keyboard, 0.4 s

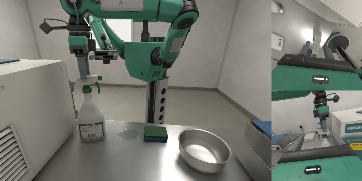R -148 75 603, 6 0 -100, -100 1 -6, 94. L -177 112 447, 0 100 -1, -19 1 98, 49. Camera 388, 0 36 93, 100 -1 0

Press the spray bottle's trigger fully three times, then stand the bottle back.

L> a1 f22 x3
